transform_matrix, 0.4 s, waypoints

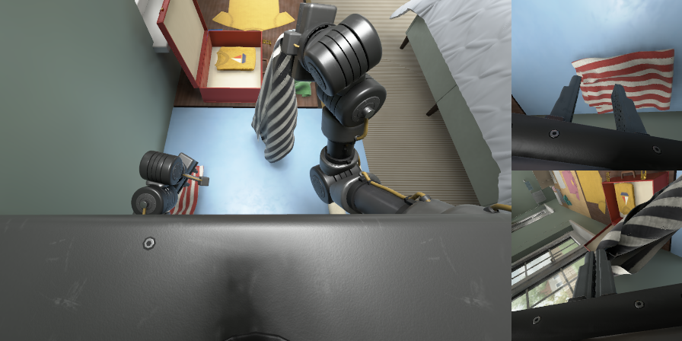R 542 -79 1330, 88 17 -45, -47 9 -88, 2. L 373 218 971, 28 -1 -96, -83 51 -24, 40. Base. Head 0 66. Camera 110 0 1618, 41 0 -91, 0 -100 0
right matrix: 0.108 -0.468 0.877 0.542 -0.982 0.086 0.166 -0.079 -0.153 -0.880 -0.450 1.330; gripper: 0.002
left matrix: -0.489 -0.826 0.280 0.373 -0.861 0.508 -0.006 0.218 -0.137 -0.244 -0.960 0.971; gripper: 0.040
base: 0.000 0.000 0.000
head: -0.002 1.153

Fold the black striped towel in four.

right matrix: 0.108 -0.467 0.878 0.542 -0.982 0.087 0.166 -0.079 -0.154 -0.880 -0.449 1.330; gripper: 0.001
